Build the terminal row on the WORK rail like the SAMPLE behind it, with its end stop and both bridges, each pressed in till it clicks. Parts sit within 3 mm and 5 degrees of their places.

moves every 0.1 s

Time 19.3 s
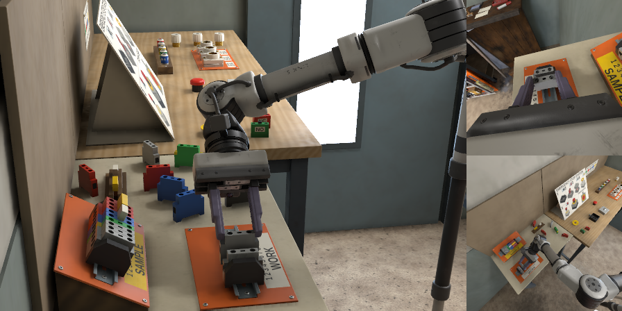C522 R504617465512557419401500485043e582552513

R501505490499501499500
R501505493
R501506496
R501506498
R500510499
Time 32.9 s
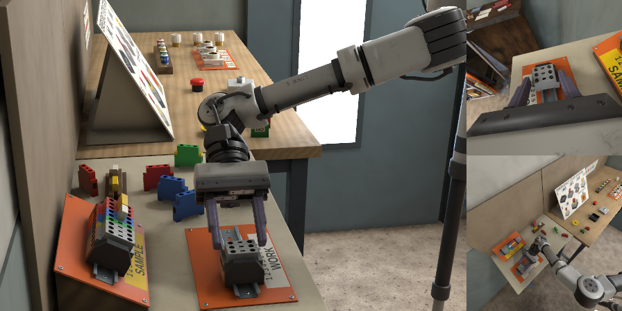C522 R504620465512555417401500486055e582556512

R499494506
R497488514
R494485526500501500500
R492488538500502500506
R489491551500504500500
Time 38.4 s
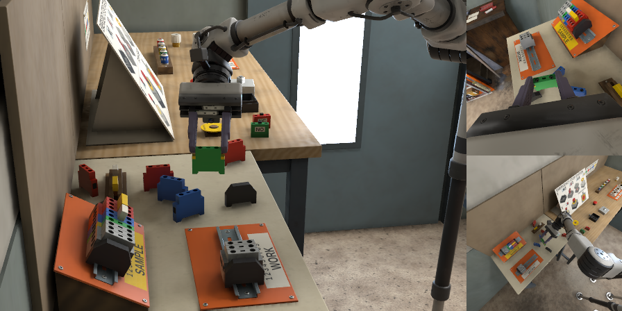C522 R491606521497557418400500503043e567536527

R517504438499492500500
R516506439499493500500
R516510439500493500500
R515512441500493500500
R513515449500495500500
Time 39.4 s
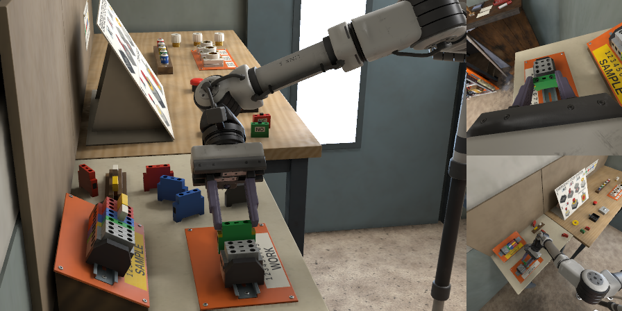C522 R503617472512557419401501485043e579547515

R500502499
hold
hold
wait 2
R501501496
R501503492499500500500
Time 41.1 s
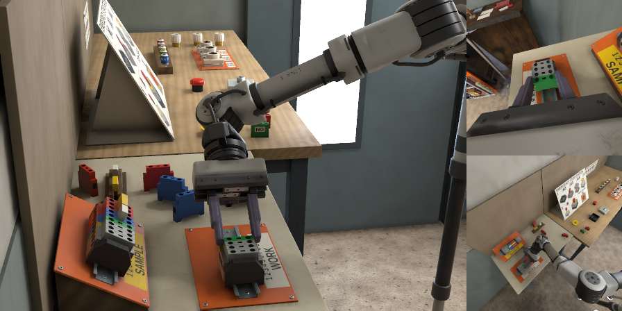C522 R504621468512554417401499485044e578551515

R500511500
R500504500
R500501500
R500498500
hold
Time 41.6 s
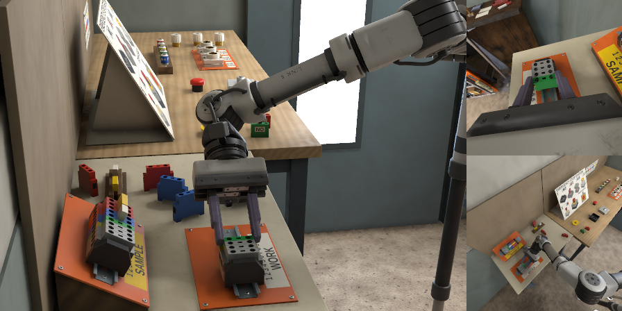C522 R504621468512556418401500485043e579550514

R500498500501500499500
hold
hold
R500500500500500500500
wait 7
R500500500500500500512
hold
hold
hold
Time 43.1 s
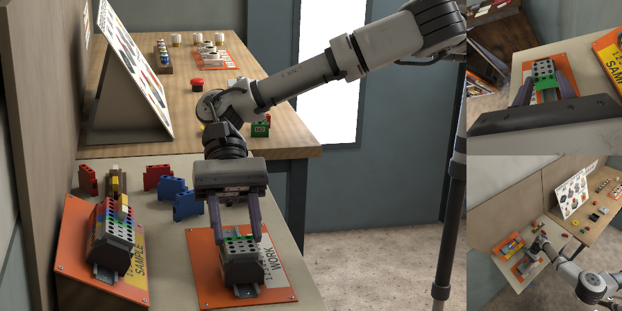C522 R504620468512556418401500485053e580550514

hold
hold
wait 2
R499494505
R497488512500500499500
R493486523500502499500
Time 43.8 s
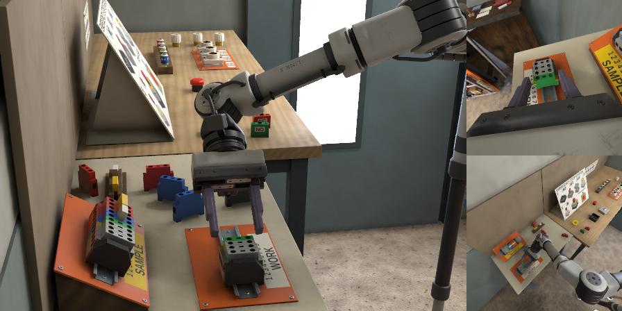C522 R503617471512556418401501485055e579548515

R489488533500504500506
R484491542500509500500
R480494547500514500500
R478496549500516500500
R478499550500516500500e494503502
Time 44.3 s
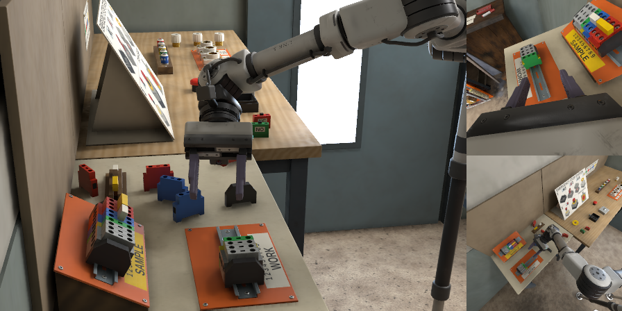C522 R494614494495556417400500506061e577543518

R477500549500516500500e493508501
R477501549500516500500
R477500549500516500500
R477501549500516500500
R479502544500514501500
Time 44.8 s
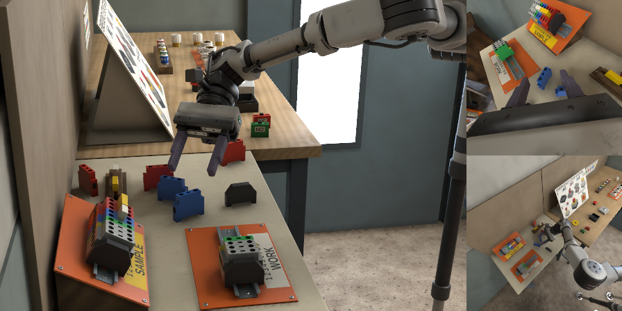C522 R483614520472556422406500534061e571545521

R481504536500510501500
R485505525500505500500
R489506516
R494505507
R497504502
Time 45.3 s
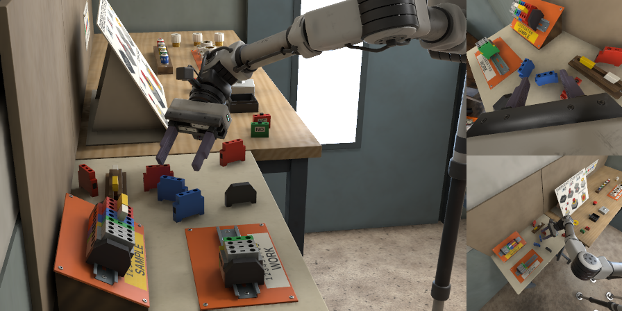C522 R477616530467556424408500540061e564547525

hold
hold
R500500499
hold
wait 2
R498504496
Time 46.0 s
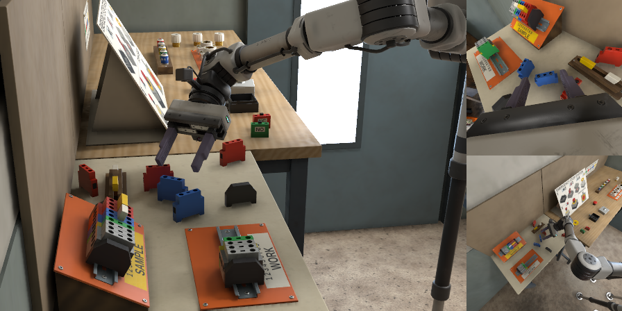C522 R477617529467556424408500540061e564548525

R497508491
R496511489
R497510490
R497507494
R499504497
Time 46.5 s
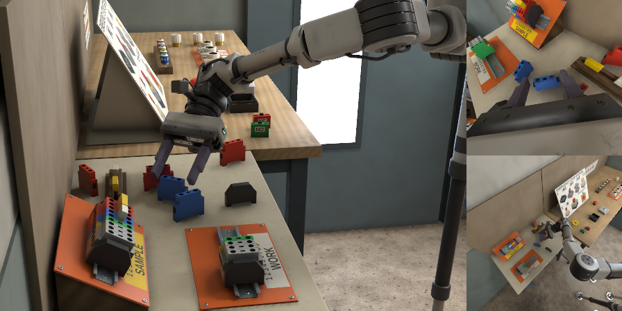C522 R475621525467556424408500540061e564551524

hold
R500501500
R500500500500500500471
hold
R500500500
hold
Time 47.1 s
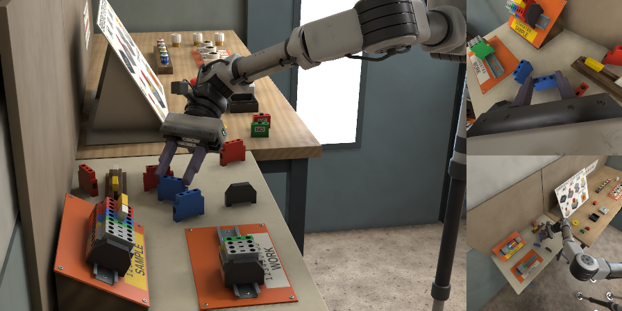C522 R475622525467556424408500540044e564551524

hold
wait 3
R500493500
R501484499500499500500
R503472496500497500500
R507464491500495500500
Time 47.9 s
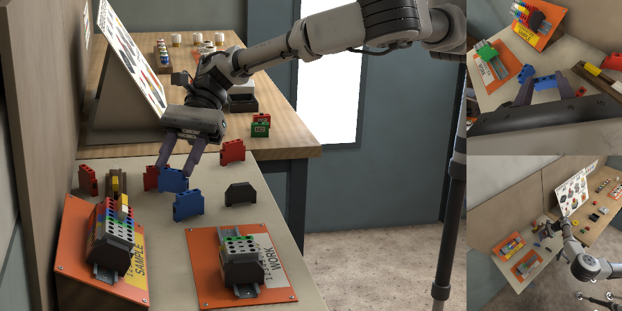C522 R476616524468556423408500539043e565548524

R516462479500490500500
R525467468500486500500
R532479459500484500500e522485492
R535491455500484500500
R535502452499484500500
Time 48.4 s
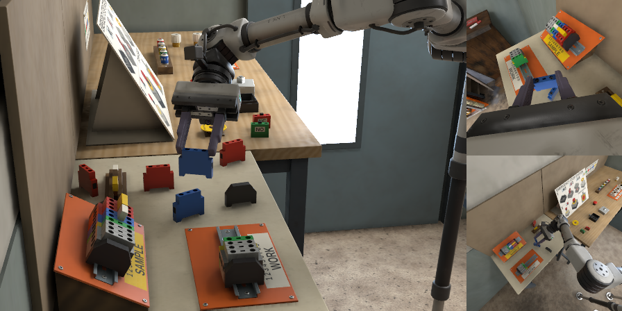C522 R488602508486556418401500517043e575540520

R532509451499483500500
R527517451500483500500
R522522453500485500500
R516523458500488500500
R511522466500492500500
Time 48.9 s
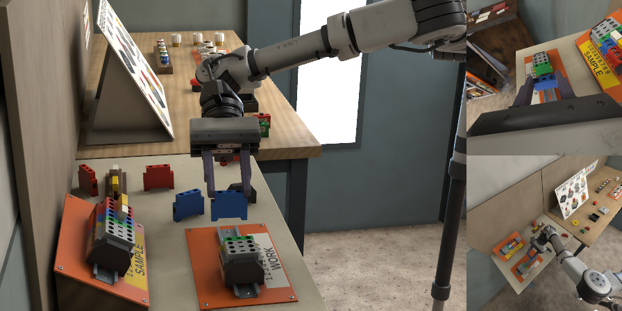C522 R501611483509556418401500489043e580546515

R506518476500495500500
R503513484
R501508491
R501504495
hold
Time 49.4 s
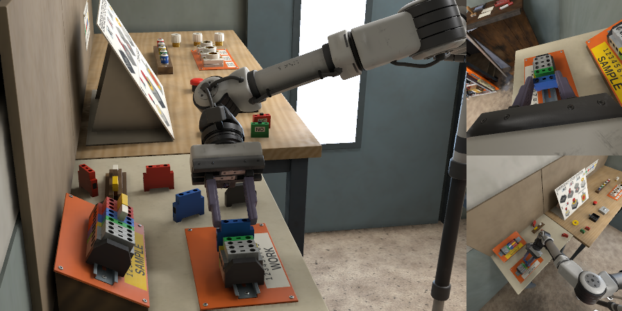C522 R503617475513556418401500485043e580551514

hold
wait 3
R501501496
R501503492499500499500
R502504491
R501505493
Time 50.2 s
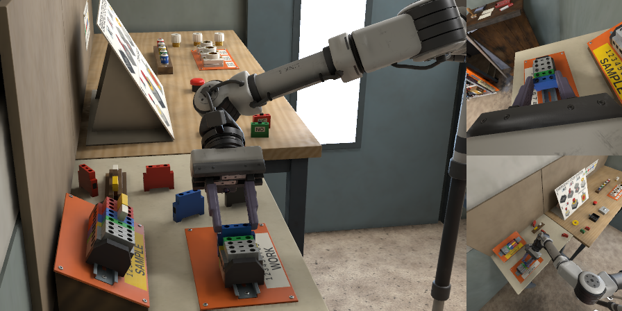C522 R503618472513555418401501485043e580552514

R501506495
R501507498
R500510499
R500512500
R500516499
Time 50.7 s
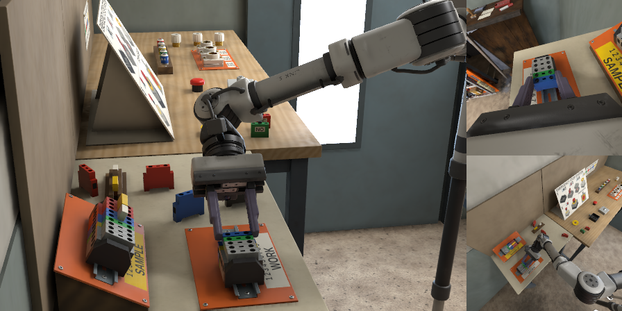C522 R503620471513554417401501485043e579553514

R500519499
R500519499
R500518499
R500511500
R500504500
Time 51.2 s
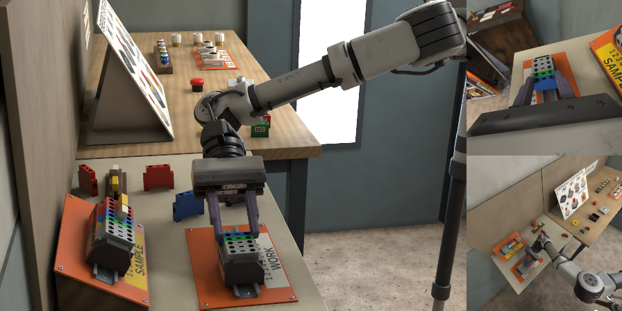C522 R503620471513552416401500485043e579554514

R500500500
R500498500
hold
hold
R499498500501500499511
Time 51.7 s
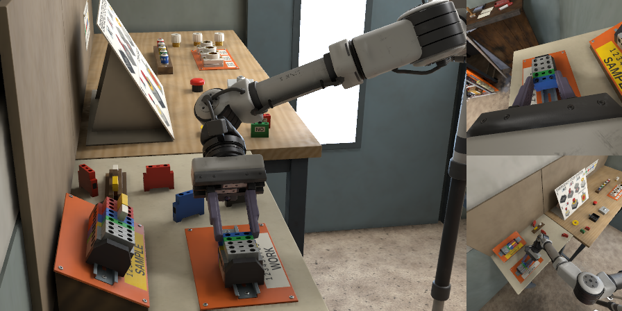C522 R503620471513555417401500485043e580553513

hold
hold
hold
hold
R501500501500500500500
hold
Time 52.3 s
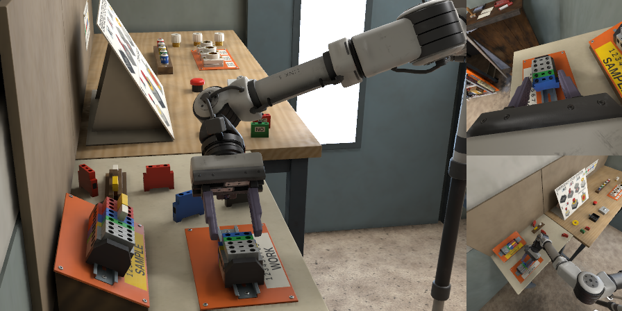C522 R503620471513555418401501485054e580553514

R500500500
hold
R500501500
hold
R500498502
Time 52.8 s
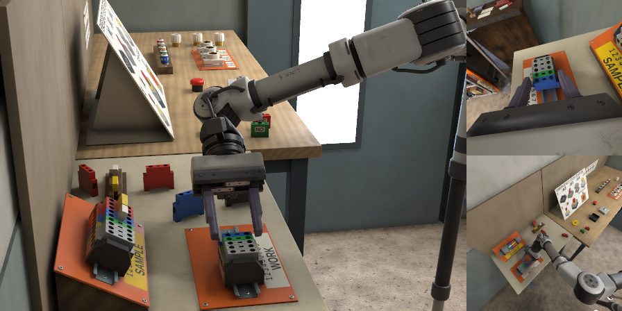C522 R503620471513555418401501485054e580553514

R499493507
R495489516500499500500
R490487525500496500500
R484489533500492500507
R480492538500488500500
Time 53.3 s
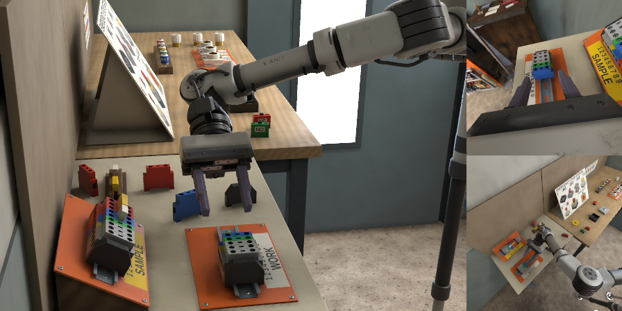C522 R499614483519555419403501477054e574551517

R477496541500485500500e456509526
R476498541500483500500e453505534
R475499541500483500500e452502541
R475500541500484501500e453506543
R476501538500485501500
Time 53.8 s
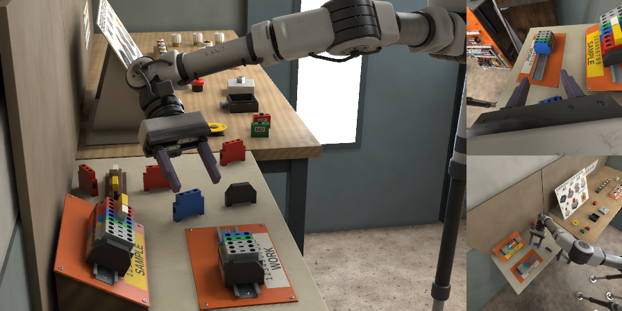C522 R486614504541556428413500450061e551555535

R480503533500488500500
R485505526500492500500
R489506518500496500500
R494506510
R498505503
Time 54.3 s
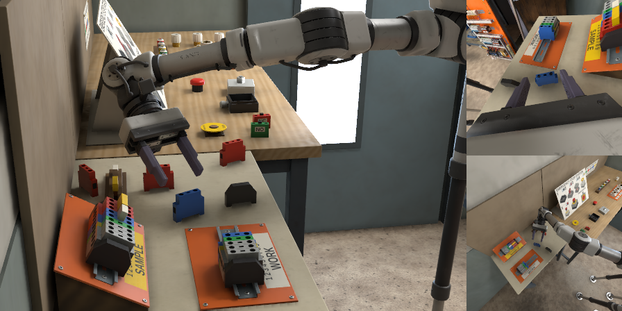C522 R480616515549556433419501441061e540562548

R500503499
hold
hold
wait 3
R503504496
R506508493500501500500
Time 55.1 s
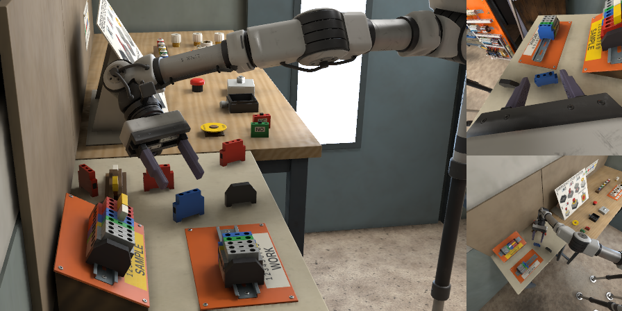C522 R481618513549556433419500442061e540562547

R507510491
R506510492500501500500
R504508495
R502505498
R501502499
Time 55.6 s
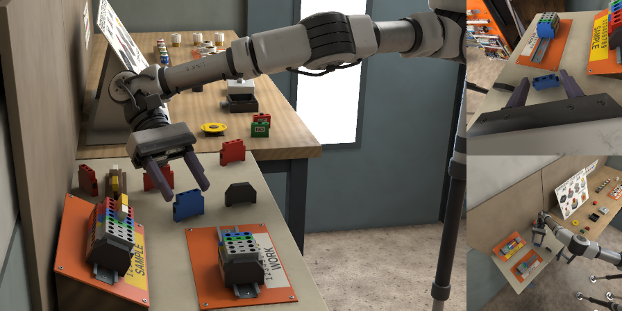C522 R483621510548556432418500443061e542563544

hold
R500500500500500500471
hold
hold
hold
hold
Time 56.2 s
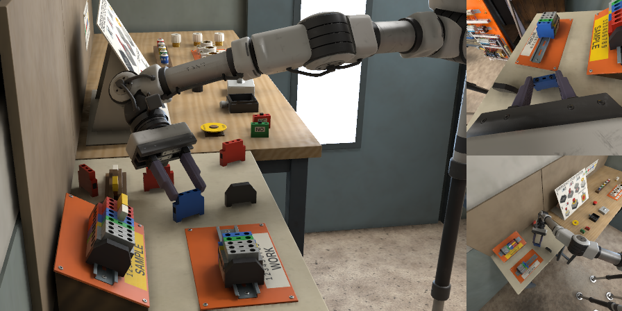C522 R483621510548556432418500443044e542563544

hold
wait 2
R501493499
R502487497500501500500
R508484488500505500500
R514486477500509500500
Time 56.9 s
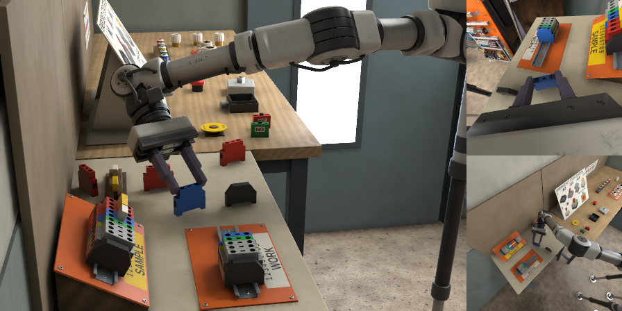C522 R484617509546556431416500445043e545560541

R521490466500513500500
R524495462500517500500
R525498460500519500500
R524500461500519500500
R522501465500517500500
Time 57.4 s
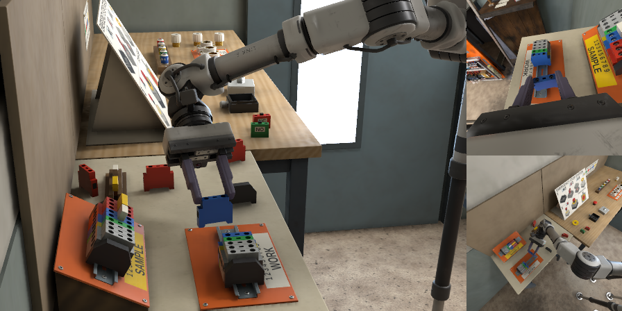C522 R496615489523556420404500472043e565547524

R518503470500513500500e537493479
R512503477500508500500e527504483
R508504483e515508489
R504503490e507505495
R502502495500500500500
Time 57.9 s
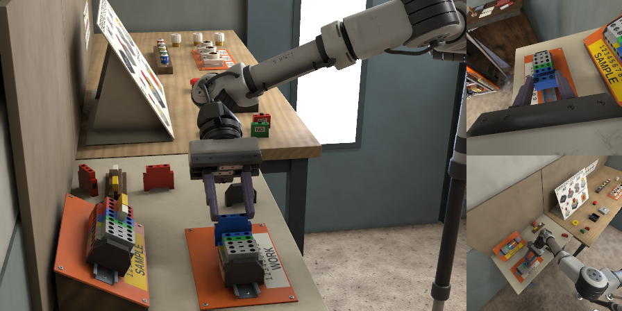C522 R502616478513556418401500485043e577547517

hold
hold
hold
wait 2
R501502496
R502504492
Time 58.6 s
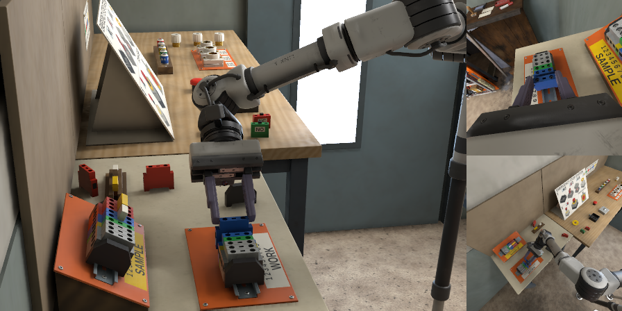C522 R502617477513556418401500485043e577547516

R502505491500500499500
R501504493
R500505496
R500507498
R500510499
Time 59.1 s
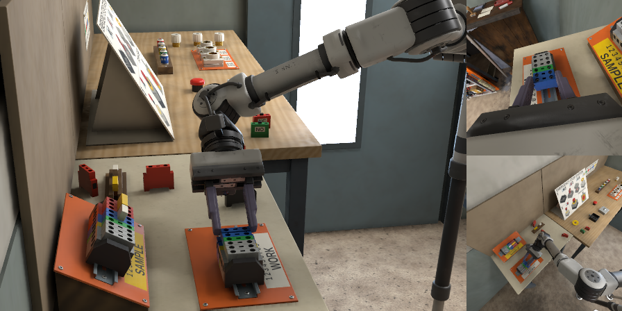C522 R503620474513555418401501485043e577549516

R500512500
R500516500
R500520499
R500520499
R500518499
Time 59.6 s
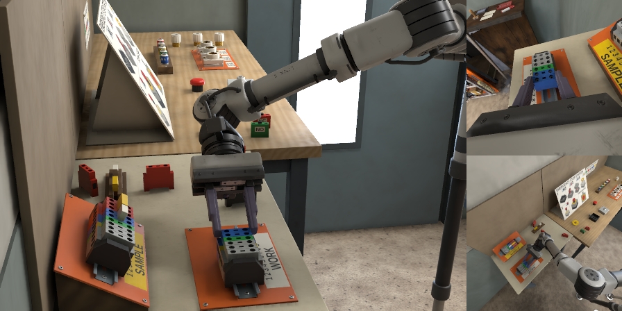C522 R503620474513552416401500485044e576551516

R500510500
R500503500
R500500500
R500498500
R500497500
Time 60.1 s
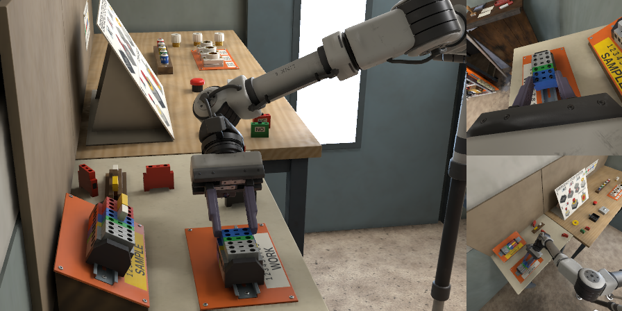C522 R503620474513555418401500485043e577550516

hold
hold
R500500500500500500500
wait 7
R500500500500500500512
hold
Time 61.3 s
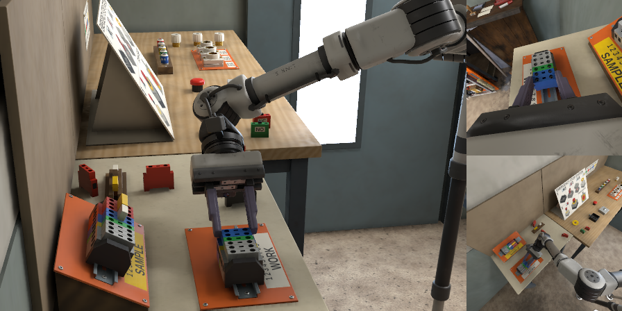C522 R503620474513556418401500485043e577550516

hold
hold
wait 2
R499494505
R496488512500501500500
R488485522500503500500
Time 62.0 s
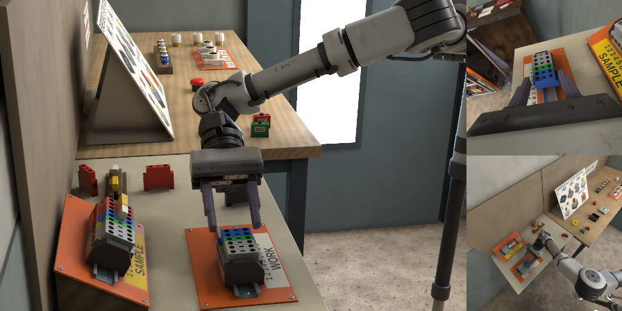C522 R502618476513555418401500485055e577548516

R479487530500506500506
R470491536500512500500
R464494538500518500500
R462497539500521500500
R461498539500523500500
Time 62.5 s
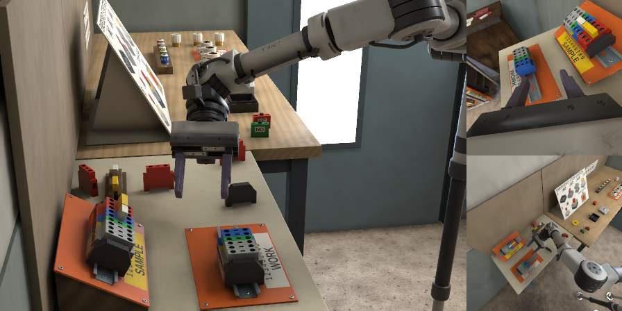C522 R487614495493555417400500509061e572545520

R460500538500523500500
R460500537500523500500
R460501537500523500500
R460500537500523500500
R460500537500523501500
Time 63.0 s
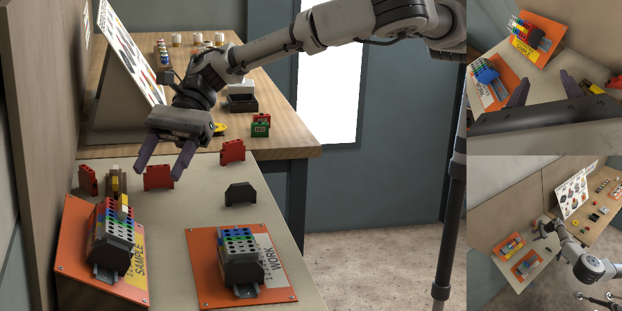C522 R467613514460555427412501548061e566544524

R460501537500523501500e490501507
R460502537500523500500e489502508
R460501536500522500500e488504508
R463503532500518501500
R467503527500513501500
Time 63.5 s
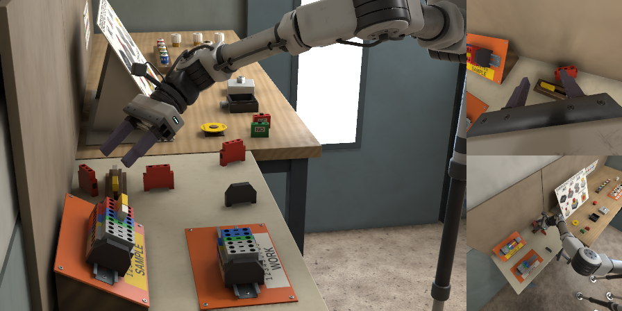C522 R447614533435555447436500577061e560547528

R475505519500507500500
R482505511
R490505504
R496503500
R499501500
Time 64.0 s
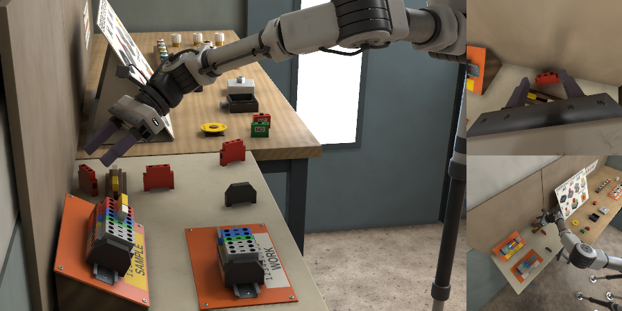C522 R439617539432555451441500581061e555551532

hold
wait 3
R496504497
R492508495
R491511494500499500500
R493511495
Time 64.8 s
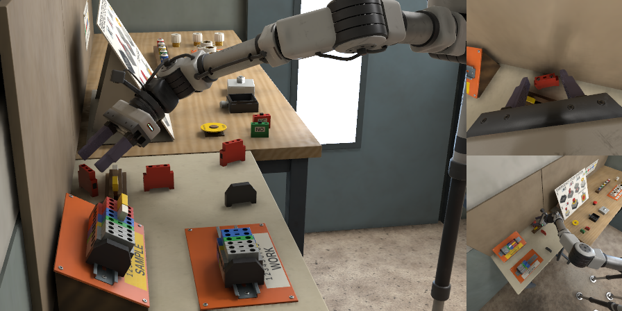C522 R436619537432555450441500581061e553554532

R495508497
R497504499
R499502500
hold
R500500499500500500471
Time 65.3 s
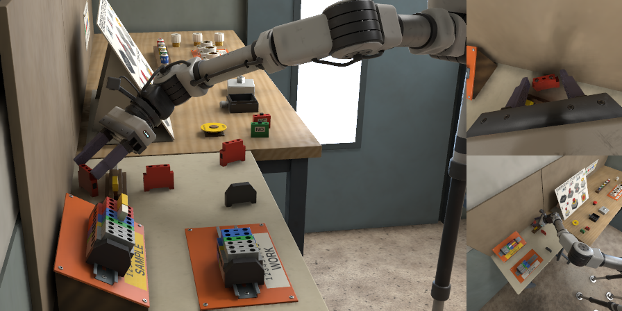C522 R435622536433555450441500580061e552556533

R500500500
hold
hold
hold
hold
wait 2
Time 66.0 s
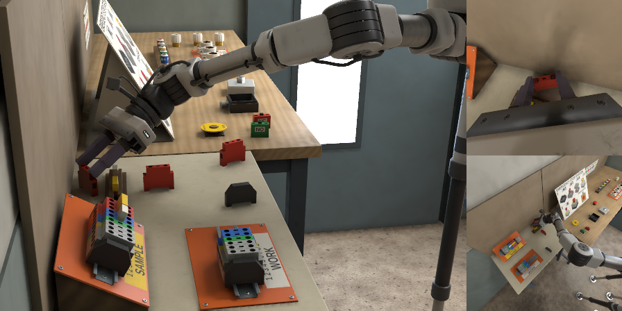C522 R435622536433555450441500580043e552556533

R501492499
R502483498e503487500
R510473494500497500500e508479498
R519468489500493500500e512475496
R532471480500487500500
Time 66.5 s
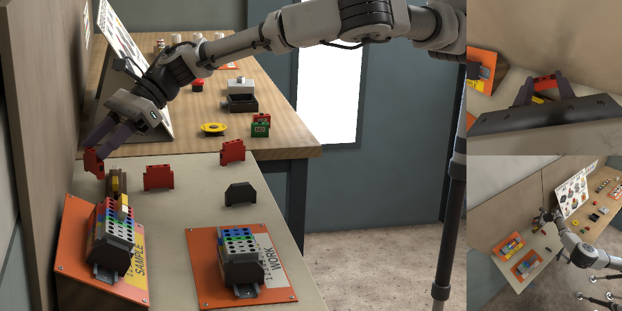C522 R440610533436554446435500576043e555548532

R542478473500481500500
R548488469500478500500e518492487
R549494469500477500500e517502485
R549498468500477500500
R550500468500477500500
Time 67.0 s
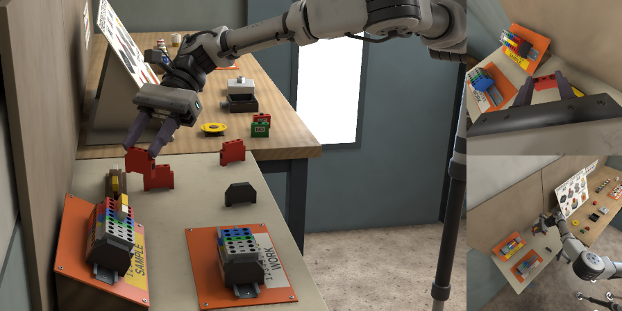C522 R464605517460554426412500547043e565544525

R550501468500477500500
R550502468500477499500
R548504466500476499500
R547506464500476500500
R544510462500477500500
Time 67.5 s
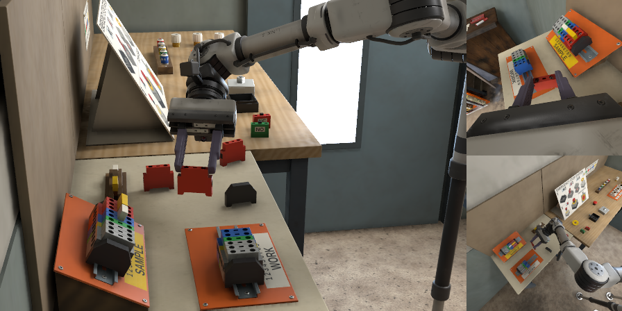C522 R486607501490555417401500512043e572544520

R541513461500478500500
R532516463500483500500
R523518467500489500500
R514516475500494500500
R507512482
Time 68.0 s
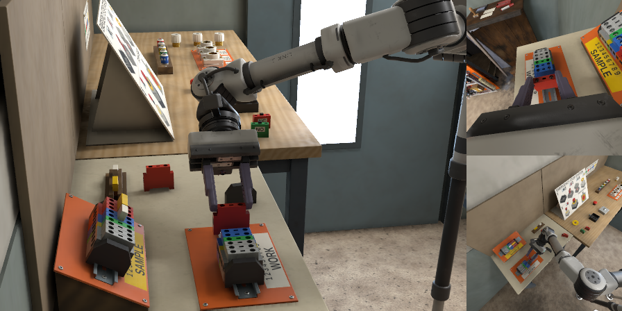C522 R501615483512555417401500485043e577549516

R502508490
R501505495
hold
R500500500
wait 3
R500502496499500499500
